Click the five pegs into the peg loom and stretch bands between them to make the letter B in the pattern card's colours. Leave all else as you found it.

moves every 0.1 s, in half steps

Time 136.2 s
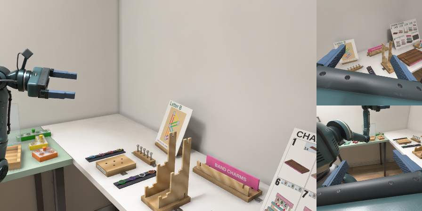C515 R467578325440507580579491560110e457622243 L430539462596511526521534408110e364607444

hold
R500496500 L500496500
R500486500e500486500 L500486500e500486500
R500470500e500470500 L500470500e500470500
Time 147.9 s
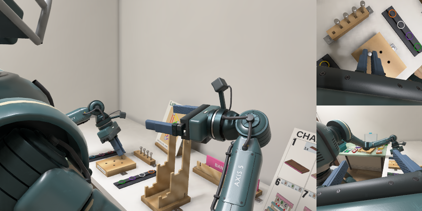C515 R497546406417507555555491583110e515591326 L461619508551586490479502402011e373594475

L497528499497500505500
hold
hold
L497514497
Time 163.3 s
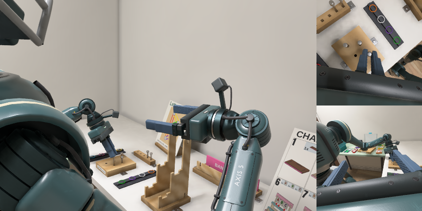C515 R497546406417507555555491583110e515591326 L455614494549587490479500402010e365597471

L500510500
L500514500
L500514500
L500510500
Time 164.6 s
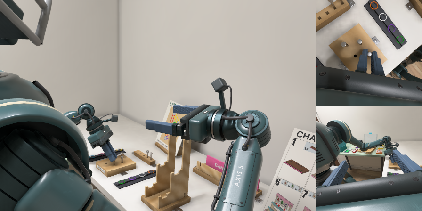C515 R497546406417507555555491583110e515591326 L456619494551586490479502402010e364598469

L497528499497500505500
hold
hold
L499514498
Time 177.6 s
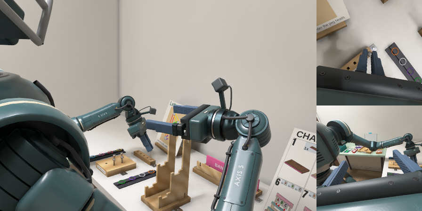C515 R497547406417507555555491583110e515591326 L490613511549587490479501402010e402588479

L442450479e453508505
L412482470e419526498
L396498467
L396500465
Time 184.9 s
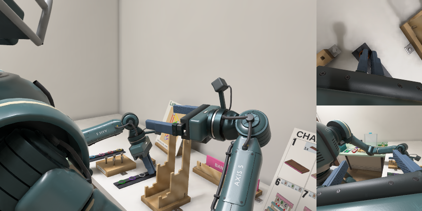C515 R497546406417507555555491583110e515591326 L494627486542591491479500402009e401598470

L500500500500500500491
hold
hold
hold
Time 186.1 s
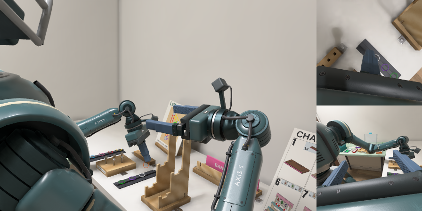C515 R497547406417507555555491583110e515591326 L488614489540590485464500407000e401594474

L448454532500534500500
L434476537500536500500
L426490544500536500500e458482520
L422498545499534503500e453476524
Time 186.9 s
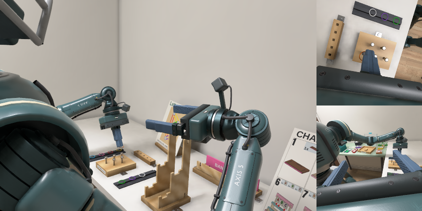C515 R497546406417507555555491583110e515591326 L458610506528591468424500435000e382581486

L467526520500514500500
L487528506
L500518500501502502500
hold
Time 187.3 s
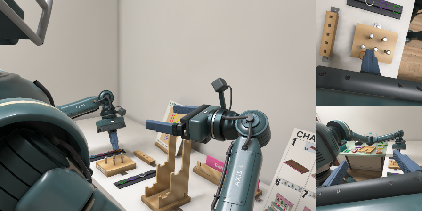C515 R497547406417507555555491583110e515591326 L455614508526591467421500439000e380581486

hold
L500500500
hold
hold
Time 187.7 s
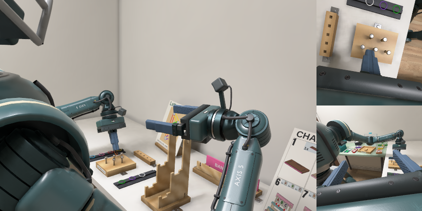C515 R497547406417507555555491583110e515591326 L455614508526591467421500439000e380581486

hold
hold
hold
hold
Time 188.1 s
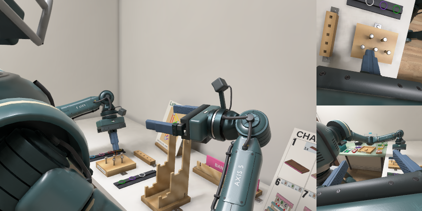C515 R497547406417507555555491583110e515591326 L455614508526591467421500439000e380581486

hold
hold
L506500494
L514500485
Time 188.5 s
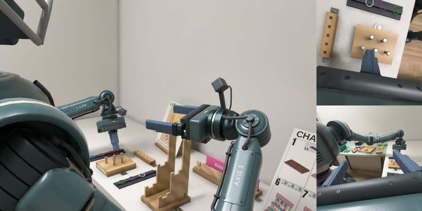C515 R497546406417507555555491583110e515591326 L456614507526591467421500439000e380581486

L517500482
L515500482
L503502484
L490502484
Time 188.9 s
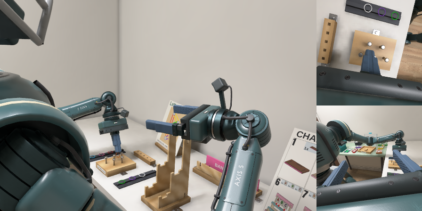C515 R498547406417507555555491583110e515591326 L458615503526591467421500439000e381582485

L483502487
L484502489
L488502489
L489504487
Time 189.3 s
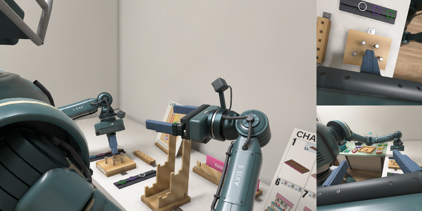C515 R497547406417507555555491583110e515591326 L455615501526591467421500439000e376582484

L488504489
L488502489
L488500489
L485500488
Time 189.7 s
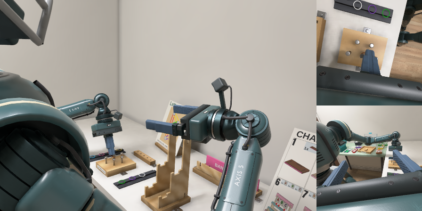C515 R497547406417507555555491583110e515591326 L452616498526591467421500439000e373582484

L483496487
L482494483
L481490481
L478490480
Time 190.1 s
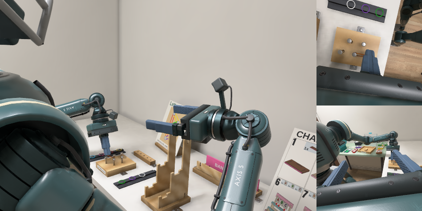C515 R498547406417507555555491583110e515591326 L448614495526591467421500439000e368582483

L480490479
L484492482498500501500e482500496
L490494489e492504496
hold
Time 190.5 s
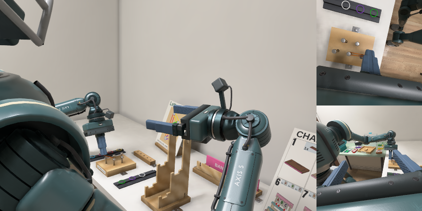C515 R498547406417507555555491583110e515591326 L446613492526591467421501438000e364581483

hold
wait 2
L496514495
L494526494
L494532494
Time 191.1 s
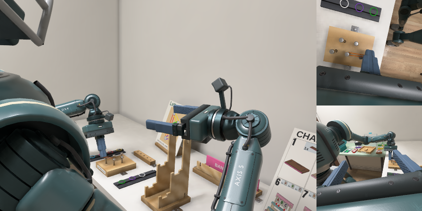C515 R498547406417507555555491583110e515591326 L446615492526591467421500438000e363582482

L495530497
L492520503
L490506508
L488488508
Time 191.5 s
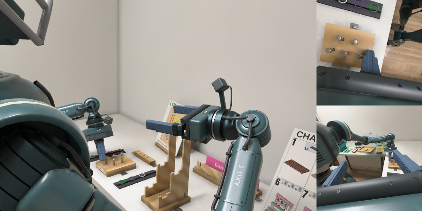C515 R498547406417507555555491583110e515591326 L445619493527591467421501439000e362582481

L487474511
L484476516
L483490518501500502500
L484514510509500508500
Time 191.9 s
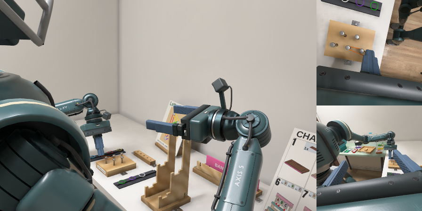C515 R498547406417507555555491583110e515591326 L443615495526591467421501439000e361580482

L489534499518500517500
L496536493524500521500
L499528490523500520500
L497516492515500512500
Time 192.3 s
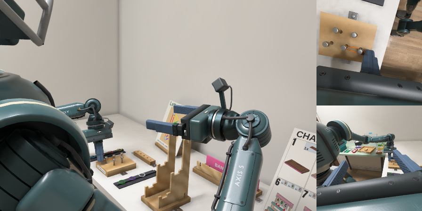C515 R498547406417507555555491583110e515591326 L442621494516597481421501438000e362581482

hold
hold
hold
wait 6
L496504499505546496500
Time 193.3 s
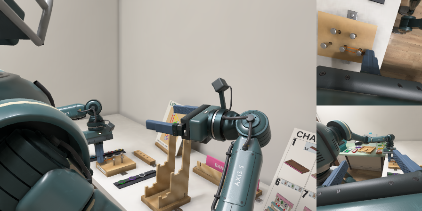C515 R498547406417507555555491583110e515591326 L442622494514598484419502441000e363581483

L496504499511590488500
L496502499514606485500e499492504
L497502499513608483500
L497502499513610483500
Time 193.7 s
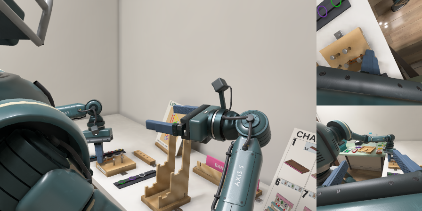C515 R497547406417507555555491583110e515591326 L442622494514598484403516516000e363579484

L496502499513610483510
L497502499513610483509
L495502497514602485500
L487502492508564491500
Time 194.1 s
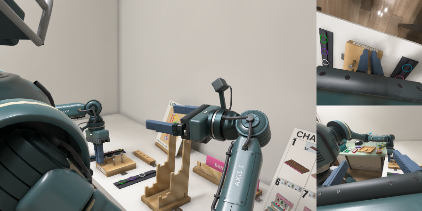C515 R498547406417507555555491583110e515591326 L442622494513598484442521579008e362576485

L479500482503524497516
L474500479500506500500
L477500480
L488500489
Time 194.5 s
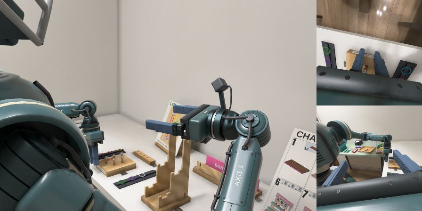C515 R497546406417507555555491583110e515591326 L437622490513598484446521582024e356573484

hold
hold
hold
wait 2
L498484501
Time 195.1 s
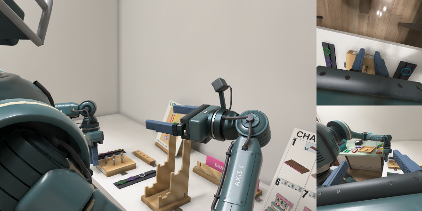C515 R497547406417507555555491583110e515591326 L437622490513598484446521581024e356572484

L497466503500496500500
L493454511499482504500e501492504
L490456520497466509485e501492504
L487474530496450512500e503492503
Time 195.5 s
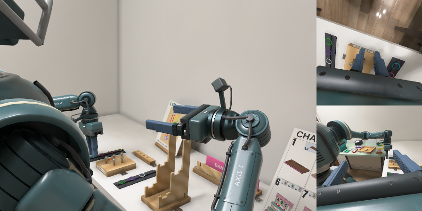C515 R497546406417507555555491583110e515591326 L435613493512598485431519570019e356570485

L485494537494438515500
L484504539492434515500
L484504539490434514500
L484504539489434510500
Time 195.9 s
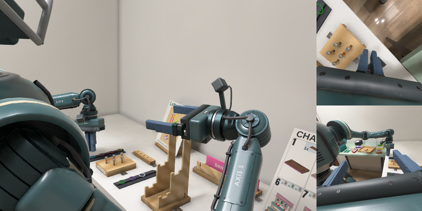C515 R497547406417507555555491583110e515591326 L432613501509598483405514528008e356570485

L486504539489434510500
L486504539486434509500
L487504538485434507500
L486504539485434505500
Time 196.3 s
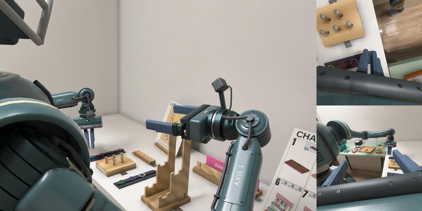C515 R497547406417507555555491583110e515591326 L429614509512597478402509484008e356569485

L486504539484436501500
L486504539483436499500
L488504540485434499500
L490504539486436496500
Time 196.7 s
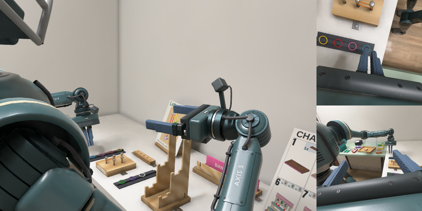C515 R497547406417507555555491583110e515591326 L426615518526593475425503434008e353568485

L491502537488444496500e485502492
L494502527490458495500
L497502516492472496500
L497500509497486499500
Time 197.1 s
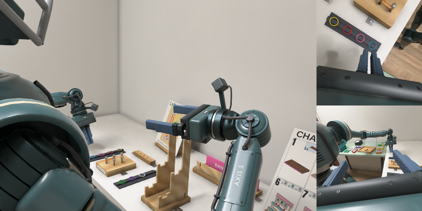C515 R497546406417507555555491583110e515591326 L424615523536590477447500415008e351568484

hold
hold
hold
L508510493
L517520488
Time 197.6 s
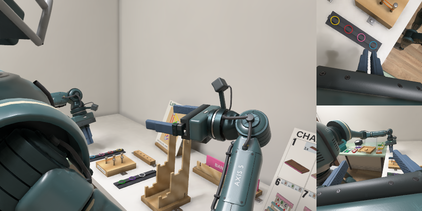C515 R497546406417507555555491583110e515591326 L424615524536591478447500415008e351568483

L528532482
L533538478
L526538483
L514532491
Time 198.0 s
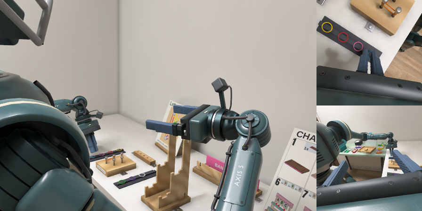C515 R497547406417507555555491583110e515591326 L431623519536591477447500415008e354573483

L503524497
L499518498
L500508500
hold
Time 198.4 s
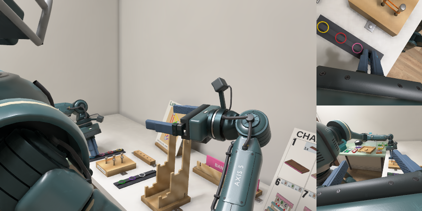C515 R497546406417507555555491583110e515591326 L431627519536591478447500415008e354574482

hold
L500504500
L500502500500500500492
hold
hold
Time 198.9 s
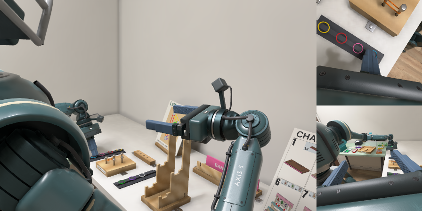C515 R497547406417507555555491583110e515591326 L431627519536591478447501415000e354574482

hold
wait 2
L497490499
L499476498
L507458496500492500500
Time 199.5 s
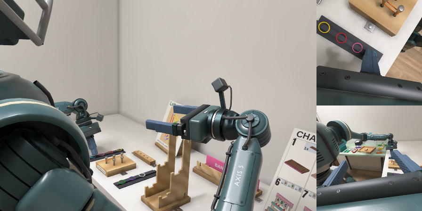C515 R497547406417507555555491583110e515591326 L431625519536591478447500415000e354573483

L515448487500482500500
L521442476500472500500
L529442467500468500500
L540456455500466500500
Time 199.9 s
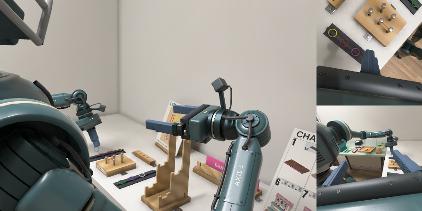C515 R497546406417507555555491583110e515591326 L436612514539591485463500407000e350568483

L547474446499466498500
L554488440499466498500
L556496435498464501500
L557500432498464501500e535542499
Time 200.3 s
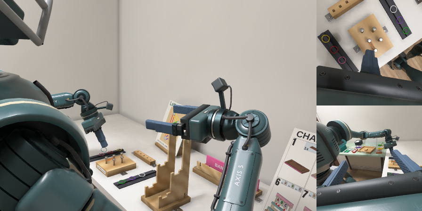C515 R497546406417507555555491583110e515591326 L447609501542591495488500401000e352570483

L556502435499466498500e543548496
L550508441499470498500
L539514453500474500500
L522524471500484500500
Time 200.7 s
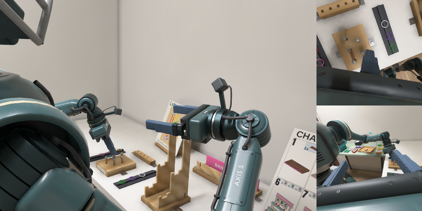C515 R497547406417507555555491583110e515591326 L457610489542591505511500401000e361580482

L509528489
L501520497
hold
hold
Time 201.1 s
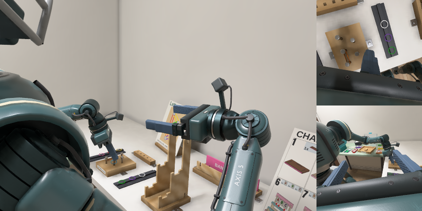C515 R497547406417507555555491583110e515591326 L458614487542590506514500401000e362582481

hold
hold
hold
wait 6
L500500506
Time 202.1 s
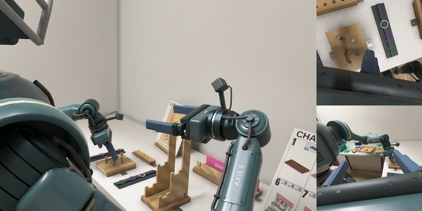C515 R497547406417507555555491583110e515591326 L458614488542590506513500401000e362582481

L498500513
L497500516
L496500514
L497502516
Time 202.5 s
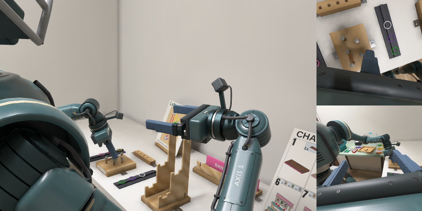C515 R497547406417507555555491583110e515591326 L458614490542590506513500401000e361581482

L498502518
L498502520
L498500520
L500502519
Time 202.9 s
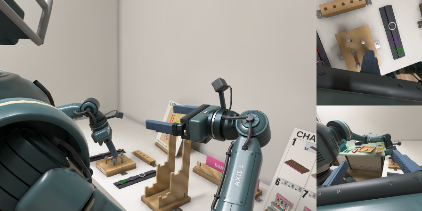C515 R497547406417507555555491583110e515591326 L457615495542590506513500401000e361580482

L501504516
L501506515
L499504515
L498500518
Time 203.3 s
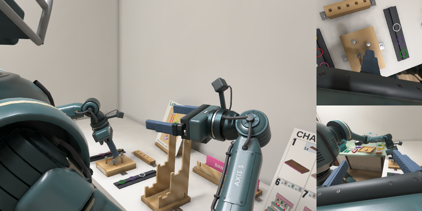C515 R497547406417507555555491583110e515591326 L457616498542590506513500401000e361580482

L498496520501500497500
L499494522501500489500
L500492525502500480500
L499490528504498473500
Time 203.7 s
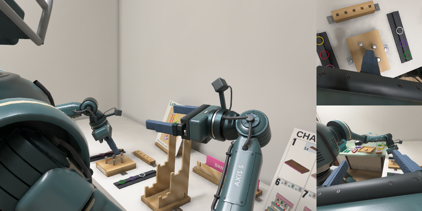C515 R497547406417507555555491583110e515591326 L457615502547588506513500401000e358579482

L498486530505498471500
L500486525503500478500
L500490519503500484500
L500494513503500491500
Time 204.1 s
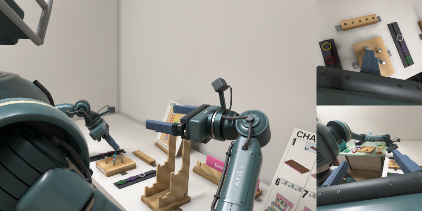C515 R497547406417507555555491583110e515591326 L457613507562578508513499401000e351577480

hold
hold
hold
L499512509
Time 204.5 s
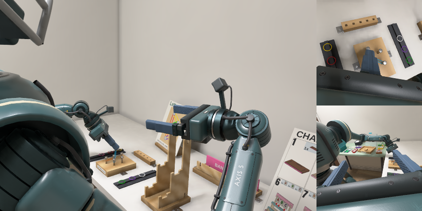C515 R497546406417507555555491583110e515591326 L457613508564577508513500401000e350576480

L497524511
L499526509
L498520507
L493512504
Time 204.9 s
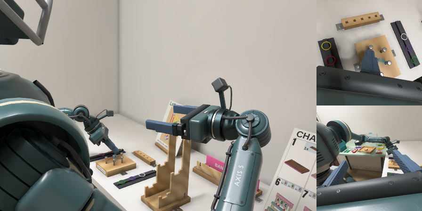C515 R497546406417507555555491583110e515591326 L456617509564576508513500401000e351578479

L486504503501498504500
L484490501499500515500
L484480503497500528500
L480484503497500535500
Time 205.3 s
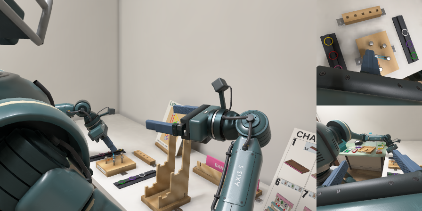C515 R498547406417507555555491583110e515591326 L454615508554584506513499401000e352576481

L476496504498498537500
L484516508497498535500
L495534510498500532500
L503534509498500532500
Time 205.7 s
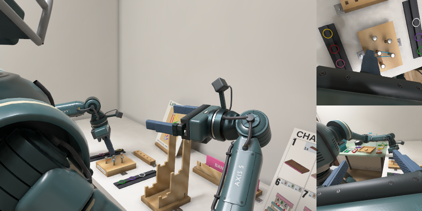C515 R498547406417507555555491583110e515591326 L452619509533594503513499401000e361577484

L505524509498500532500
L503514508501500521500
hold
hold
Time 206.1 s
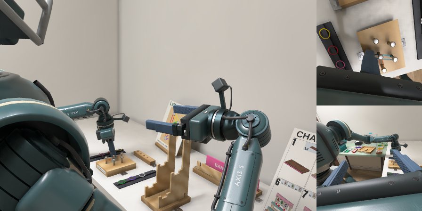C515 R497546406417507555555491583110e515591326 L453622509522598502513499401000e370580485

hold
L497500505492454503500
L497500505484410501500
L497502505478392499500
